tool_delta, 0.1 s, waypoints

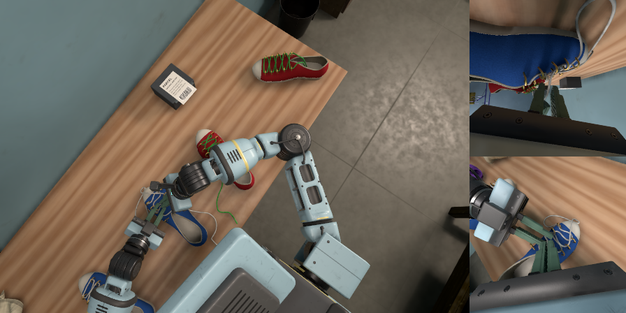R -214 1041 45, -54 79 -28, -32 11 94, 3. L -237 1073 26, 31 54 78, -84 -23 50, 14. Base. Camera 1175, 1 98 19, 100 -1 0

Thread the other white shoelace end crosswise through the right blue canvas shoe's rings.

R500500501500500500497 L500500500500500500486 B500500500
